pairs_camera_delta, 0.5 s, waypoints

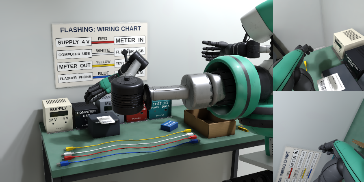R 305 -198 1391, -95 -17 24, 22 16 96, 96, tips 15 -12 123, 21 106 124, 4 106 125, -13 107 122, -28 104 102. L -128 31 1297, -18 75 64, 93 -9 36, 96, tips 15 36 106, 21 -130 107, 4 -130 108, -13 -131 105, -30 -123 86. Base. Camera 527, 0 -97 -25

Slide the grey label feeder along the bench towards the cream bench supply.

R: position x=+0 y=+0 z=+0 | L: position x=-18 y=+40 z=+59 rotation rx=-10.0 ry=+1.0 rz=-3.8 thumb thumb_x=+0 thumb_y=-12 thumb_z=+7 index index_x=+0 index_y=+8 index_z=+5 middle middle_x=+0 middle_y=+5 middle_z=+2 ring ring_x=+0 ring_y=+3 ring_z=+3 little little_x=+0 little_y=-1 little_z=+0 | base forward=+0 left=+0 turn_left=+0.0
